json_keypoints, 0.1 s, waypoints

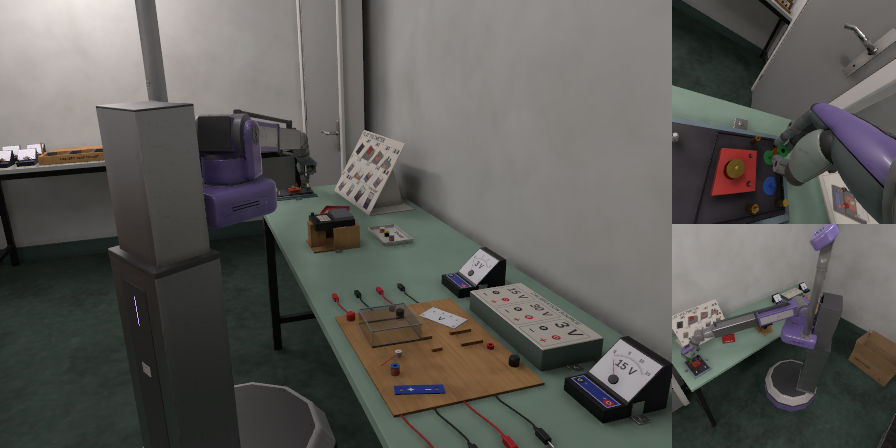R 765 495 56, 0 1 -100, 85 53 0, 11, tips 15 35 121, 23 61 122, 5 60 122, -8 29 64, -17 31 57. Base. Camera -777 -1274 606, 67 68 -31, 71 -71 -4
{"arm": {"points": [764.6, 493.9, 175.8, 751.7, 486.5, 55.8, 777.6, 502.7, 55.9], "thumb": [14.8, 34.8, 121.0], "index": [23.2, 60.6, 122.2], "middle": [5.5, 60.1, 122.4], "ring": [-8.2, 28.8, 64.3], "little": [-17.3, 31.2, 56.6]}, "base": [0.0, 0.0, 0.000]}

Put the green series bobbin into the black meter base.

{"arm": {"points": [763.3, 493.1, 171.7, 755.0, 488.2, 51.7, 772.0, 498.8, 51.7], "thumb": [14.4, 43.9, 117.6], "index": [22.6, 56.9, 121.3], "middle": [5.7, 53.8, 120.2], "ring": [-7.7, 28.3, 63.8], "little": [-16.7, 31.3, 57.3]}, "base": [-0.6, 0.2, 0.000]}
